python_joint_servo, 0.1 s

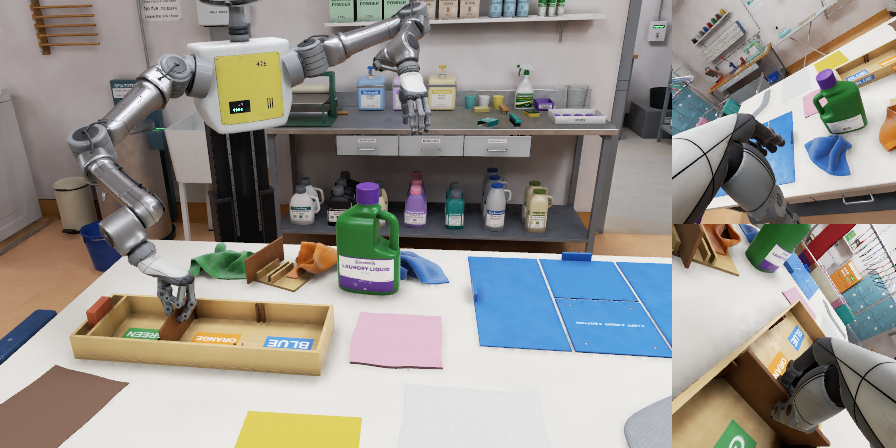R joints 46 57 -54 69 97 -41 -58, 740 -424 66, 22 -12 -97, 51 86 1, 4, tips 17 39 135, 26 60 135, 7 58 136, -11 46 60. L joints 88 100 -92 138 66 -48 55, 542 336 364, 0 0 -100, -97 26 0, 104, tips 9 10 133, 25 -112 135, 7 -113 135, -11 -113 131. Torso joints 893. Base. Camera 1878 -572 746, -82 40 -40, 45 89 -4
right.servo_j([0.798, 0.987, -0.937, 1.203, 1.691, -0.717, -1.020])
right.gripper.move(0.004)
right.move_thumb(0.017, 0.039, 0.135)
right.move_index(0.026, 0.060, 0.135)
right.move_middle(0.007, 0.058, 0.136)
right.move_ring(-0.011, 0.046, 0.060)
left.servo_j([1.530, 1.737, -1.598, 2.408, 1.145, -0.832, 0.963])
left.gripper.move(0.104)
left.move_thumb(0.009, 0.010, 0.133)
left.move_index(0.025, -0.112, 0.135)
left.move_middle(0.007, -0.113, 0.135)
left.move_ring(-0.011, -0.113, 0.131)
torso.move(0.893)
base.move(0.000, 0.000, 0.000)

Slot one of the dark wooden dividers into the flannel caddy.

right.gripper.move(0.006)
right.move_thumb(0.017, 0.038, 0.135)
right.move_index(0.026, 0.062, 0.135)
right.move_middle(0.007, 0.059, 0.136)
right.move_ring(-0.011, 0.045, 0.061)
